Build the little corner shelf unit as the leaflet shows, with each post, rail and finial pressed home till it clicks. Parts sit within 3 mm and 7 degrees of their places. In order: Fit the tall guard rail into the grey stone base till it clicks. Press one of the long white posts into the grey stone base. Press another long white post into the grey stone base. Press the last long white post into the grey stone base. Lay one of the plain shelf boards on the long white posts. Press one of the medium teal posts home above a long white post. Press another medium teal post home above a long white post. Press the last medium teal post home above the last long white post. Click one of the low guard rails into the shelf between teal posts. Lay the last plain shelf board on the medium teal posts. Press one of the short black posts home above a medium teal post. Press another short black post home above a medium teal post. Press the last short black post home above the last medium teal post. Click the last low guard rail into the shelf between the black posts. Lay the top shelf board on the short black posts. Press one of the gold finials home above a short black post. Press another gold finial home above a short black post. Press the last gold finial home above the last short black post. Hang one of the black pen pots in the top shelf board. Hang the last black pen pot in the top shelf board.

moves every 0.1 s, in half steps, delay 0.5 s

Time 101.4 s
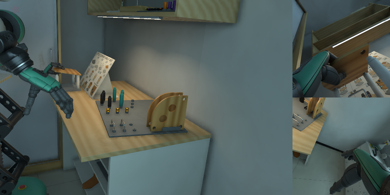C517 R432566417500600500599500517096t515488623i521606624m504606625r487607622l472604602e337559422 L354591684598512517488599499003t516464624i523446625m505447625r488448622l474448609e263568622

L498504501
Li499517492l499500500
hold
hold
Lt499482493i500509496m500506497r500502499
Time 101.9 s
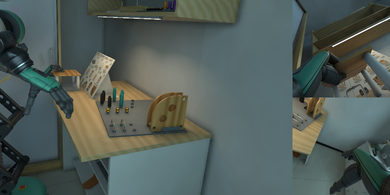C517 R432566417500600500599500517096t515488623i521606624m504606625r487607622l472604602e337559422 L354595683598512517488599499003t515465624i521447625m505447625r488448621l474449608e265569623

L498500501t500501500i499500500m500501500r500501500l501500500
Li499499500m500499500r500499500l500499500
L498500501t500501500i499498500m500498500r500498500l500498500
Lt500501500i500498500m500498500r500497500l500497500
Lt500502500i500498500m500498500r500497500l500497500
Lt500507500i501491500m500490500r500492500l499490501
Li501489500m500489500r500492500l498486501
Lt500504500r500491500
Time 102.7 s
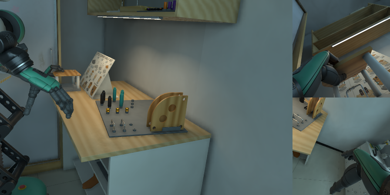C517 R432566417500600500599500517096t515488623i521606624m504606625r487607622l472604602e337559422 L353595683598512517488599499008t515468624i520445625m505445625r488446621l474448608e265569622

Lm499496500r500493500l500492500
hold
L489498496
L471498489
L444500480
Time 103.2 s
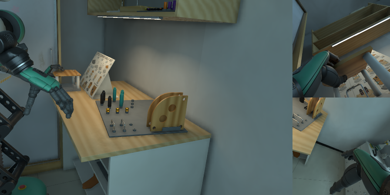C517 R432566418500600500599500517096t515488623i521606624m504606625r487607622l472604602e337559422 L353595683598512517488599499025t514474624i521434625m505434625r488436621l472434609e265569622

L421500470
L405500462
L401500458
L404500455
L410500453
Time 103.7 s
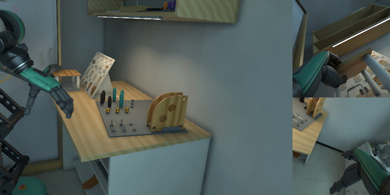C517 R432566418500600500599500517096t515488623i521606624m504606625r487607622l472604602e337559422 L348595681598512517488599499026t515474624i521433625m504433625r488432621l473430609e261567620

L425500459
L444500470e487492467
L467500483e498504474
L487500493
hold
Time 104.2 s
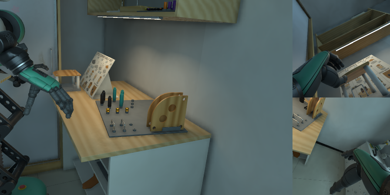C517 R432566417500600500599500517096t515488623i521606624m504606625r487607622l472604602e337559422 L324595671598512518488599499026t514474624i521433625m504433625r488432621l473430609e251560609

hold
hold
hold
B503494499
B509483498
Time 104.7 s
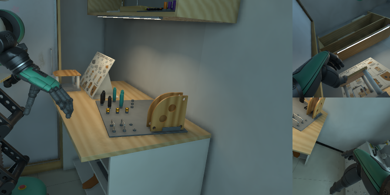C517 R432566417500600500599500517096t515488623i521606624m504606625r487607622l472604602e337559422 L316595666598512517488599499026t514474624i521433625m504433625r488432621l473430609e249559604

B516470497
B521459495
B526450494
B529444493
B531441493
B530441493
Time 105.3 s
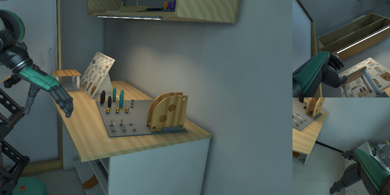C517 R433565415501600499599500517096t515488623i521606624m504606625r487607622l472604602e340559416 L318596664598512517488599499026t514474624i521433625m504433625r488432621l473430609e253559599

B529445494
B525451494
B521460495
B515471497
B508485499
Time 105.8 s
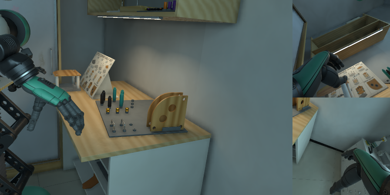C517 R449566387500600500599500514096t515488623i521606624m504606625r487607622l472604602e356559390 L340595638598512515488599499026t514474624i521433625m504433625r488432621l473430609e273559575

hold
hold
hold
hold
hold
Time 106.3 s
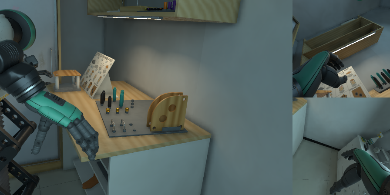C517 R461567365500600500599500513096t515488623i521606624m504606625r487607622l472604602e366559374 L355595618598512513488599500026t514474624i521433625m504433625r488432621l473430609e286559559

hold
hold
hold
hold
hold
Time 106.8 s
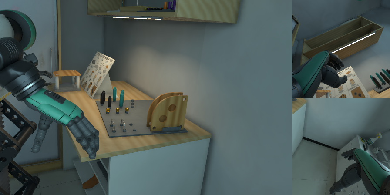C517 R461566366500600500599500513096t515488623i521606624m504606625r487607622l472604602e366559374 L355595619598512513488599500026t514474624i521433625m504433625r488432621l473430609e286559559

Li500499500
Lt500504501i501493502m500497501r500502499
Lt500516502i501481503m501486502r500514492l501507498
Lt500529501i502469501m501473502r501527472l504521487
Lt501532497i502470497m502468499r502524457l507532466
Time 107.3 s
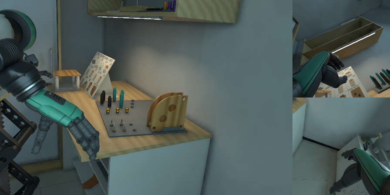C517 R461566366500600500599500513096t515488623i521606624m504606625r487607622l472604602e366559374 L355595619598512513488599500026t514474624i521433625m504433625r488432621l473430609e286559560

Lt501522496m502475498r501511459l504522457
Lr500502474l501508466
Lt500504499r501500492l500499485
Lr500500498l500499496
Lr500500498l501500498
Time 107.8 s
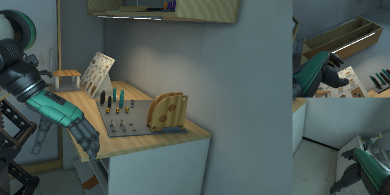C517 R461566366500600500599500513096t515488623i521606624m504606625r487607622l472604602e366559374 L355595619598512513488599500072t514496627i522407628m505413628r489454602l476446601e286559560

Lr500500498
L504500499t500497501i500502500m500503500r500500498l500500499
L526498494497498503500t500491501i500508500m500508499
L551496489493496504500t500489501i500510500m500511500
L578492481488492508500t500489500i501508499m500512500
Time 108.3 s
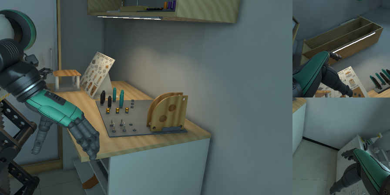C517 R461566366500600500599500513096t515488623i521606624m504606625r487607622l472604602e366559374 L355595619598512513488599500096t515512623i523397625m506394626r490460567l479461560e286559559

L597492475483490511500t500488500i501508499m500513500
L609490471480488517500t500487500i500511500m500512500
L612490471476486521500t500486500i500512500m500512500
L610490472473484523500t500488500i500512500m500512500
L607490475473484523500t500494500i500507500m500507500
L604488475474486525500t500492499i499504499m500504499r500500498l501500499
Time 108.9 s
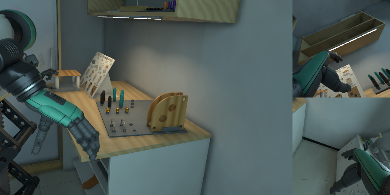C517 R461566366500600500599500513096t515488623i521606624m504606625r487607622l472604602e366559374 L370594616597518517483598492073t515498624i524410625m506409625r490460567l478461560e285559556

L600488476474488528500t500501500i500502500m500502500r500500499l501500500
L596490477473490530500t500497500i500503500m500503500
L594490478476490531500t500493499i500503500m500504499l500499500
L593488479477492532500t501478495i499510498m500510497r500499498l500500498
L591488481479492534500t500499500i500501500m500501500r500500501l500500501
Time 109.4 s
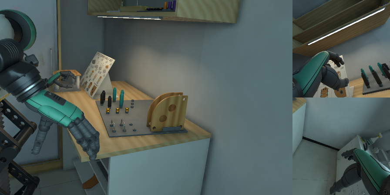C517 R461566366500600500599500513096t515488623i521606624m504606625r487607622l472604602e366559374 L397593610589540522468589468042t515482624i524425625m506424625r490460566l479461560e286562550

L591490481482494534500t500506502r500500501l500500501
L589490482483494535500i501495501m500495502e599568527
L588490483484494537500e602554558
L585490486485492539500e612544568
L583492487487490537500e628538559
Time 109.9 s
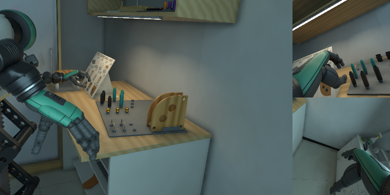C517 R461566366500600500599500513096t515488623i521606624m504606625r487607622l472604602e366559374 L420591605573565518451569447020t516467622i523432624m506432623r490460565l479461558e297574549

L582492486488490536500
L582492486490490537500
L581492487491490539500
L581492487493488538500
L579494488493486538500
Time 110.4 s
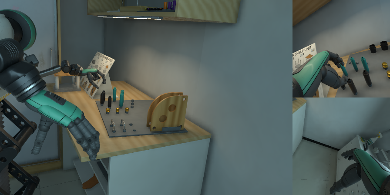C517 R461566366500600500599500513096t515488623i521606624m504606625r487607622l472604602e366559374 L441590601549586510437543435036t515478625i524428625m506428625r490460566l479461560e325588560

L575494489493486535500
L566498491495486531500
L546510492496490519500
L525522495498496510500
L509518498
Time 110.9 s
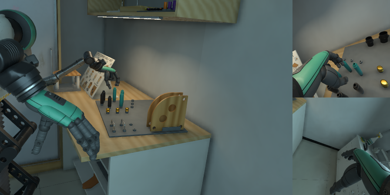C517 R461566366500600499599500513096t515488623i521606624m504606625r487607622l472604602e366559374 L461589596518598505434516426036t515478625i524428625m506427625r490460566l479461560e362587567

L502506499500500500500
hold
L500500500
hold
hold
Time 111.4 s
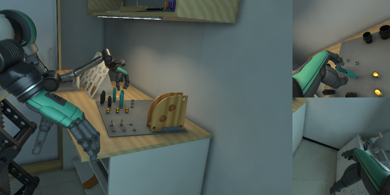C517 R461566366500600500599500513096t515488623i521606624m504606625r487607622l472604602e366559374 L471592594502600503438503422036t515478625i524428625m506427625r490460566l479461560e378582566

L498520504t500498499i500502500m500502500
L498542504t500494499i500501500r500500499l500500499
L498562504t500499500i500501500r500500499l501500500
L501564502t500497500
L500558500t500502500i500501500r500500501
L499544498
L500524500
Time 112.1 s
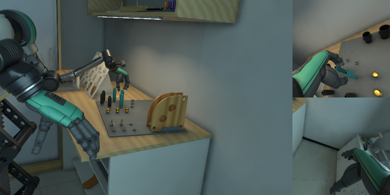C517 R461566366500600500599500513096t515488623i521606624m504606625r487607622l472604602e366559374 L471594595502600503438504422034t515477624i524428625m506428625r490460566l479461560e376582566

L500508500
hold
Lt500498500i500502500m500502500
L500500500t500496500i500504500m500505500
Lt500496500i500504500
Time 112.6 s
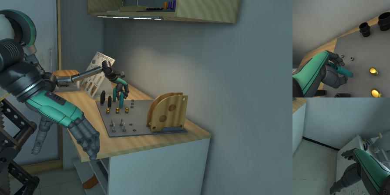C517 R461566366500600500599500513096t515488623i521606624m504606625r487607622l472604602e366559374 L471608595502600503438503422032t515476624i524430625m506429625r490460566l479461560e373585565

Lt500496500i500504500m500505500
Lt500497500i500504500m500505500
Lt500497500i500504500m500505500
Lt500497500i500504500m500505500
Lt499496500i500504500m500505500
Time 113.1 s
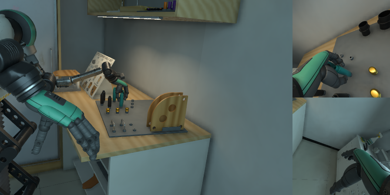C517 R461566366500600500599500513096t515488623i521606624m504606625r487607622l472604602e366559374 L471609595502600503438504422025t515473624i524433625m506433625r490460567l479461560e373585565

Lt499501500i500505500m500499500
Lt500499500i499500500m500501499
Lt501494498i499501499m500503498r500500499l500500499
Lt501489497i499502499m500505498r500500497l500500497
hold
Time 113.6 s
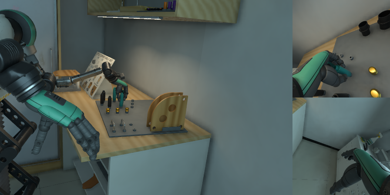C517 R461566366500600500599500513096t515488623i521606624m504606625r487607622l472604602e366559374 L471609595502600503438504422017t515471625i524438625m506439626r490460567l479461560e373585565

Lt500492498i500504499r500500497l501500497
Lr500500497l501500497
Lr500500497
Lr500500497l500500498
Lr500500497l500500498
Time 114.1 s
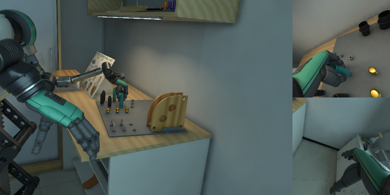C517 R461566366500600500599500513096t515488623i521606624m504606625r487607622l472604602e366559374 L471609595502600503438504422016t516470624i524439625m506439625r490460564l479461557e373585565

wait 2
Lr500499499l500499499
L502498499
hold
Lr499499499l500499499
hold
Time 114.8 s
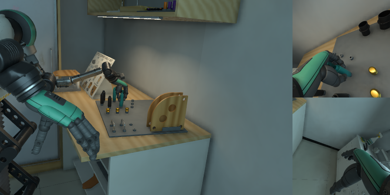C517 R461566366500600500599500513096t515488623i521606624m504606625r487607622l472604602e366559374 L471609595502600503438504422016t515470624i524439625m506439625r490460558l479460553e373585565

hold
L497482500r500498499
L493464501
L481452506500498500500
L465450508
L444440514501496502500
L427430519t501491498m499505498e470504523
L418424524500496500500i499505498m499506498
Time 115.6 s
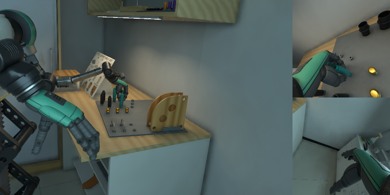C517 R461566366500600500599500513096t515488623i521606624m504606625r487607622l472604602e366559374 L471606595502600503438504422016t515470624i524439625m506439625r490458557l478459552e373584565

L414428531498496501500t501489497r500500499
L411438541500494503500m500506498l500499499
L409448551500494503500
L408462562501494502500
L409474569500494500500
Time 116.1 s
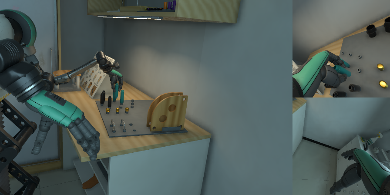C517 R461566366500600500599500513096t515488623i521606624m504606625r487607622l472604602e366559374 L458592598502600503440504420015t516470624i524439625m506440625r490457557l478459551e367585569

L411486575498494501500
L414494578500494503500
L414496581501494502500
L414496581501492502500
L414496578500492500500
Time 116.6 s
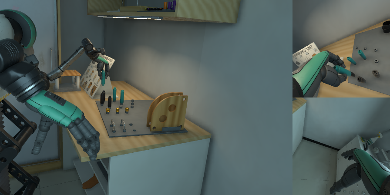C517 R461566366500600500599500513096t515488623i521606624m504606625r487607622l472604602e366559374 L436579610502600504444504417015t516469624i524439625m506440625r490457556l478458551e357586574

L415496579501492502500
L415496579503494500500
L416494584503494500500
L422490587500492500500
L428486592500492500500e484478540
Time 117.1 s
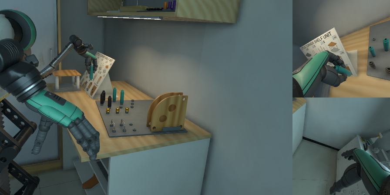C517 R461566366500600500599500513096t515488623i521606624m504606625r487607622l472604602e366559374 L414577630501600503449503414015t516469624i524439625m506440625r490457556l478458551e346586576

L441480597501492502500
L449476601503494500500
L457474601503494500500
L464480593503494500500
L476502565
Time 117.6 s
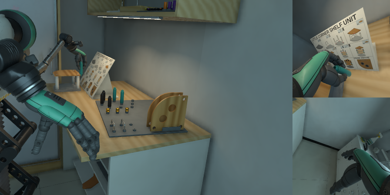C517 R461566366500600500599500513096t515488623i521606624m504606625r487607622l472604602e366559374 L393576651501600503454503411015t516469624i524439625m506440625r490457556l478458551e341583581

L489522530t499489497
L496524508
Lt499493498i499503499m500504498
hold
hold
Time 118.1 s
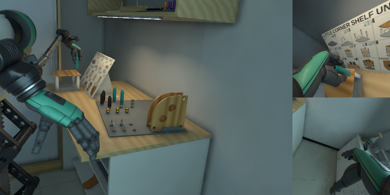C517 R461566366500600500599500513096t515488623i521606624m504606625r487607622l472604602e366559374 L381571675501600504458504409015t516469624i524439625m506440625r490457556l478458551e341574593

L510512499l501500501
L517524499500498503500
L519530497
L514526498500500503500
L507520499
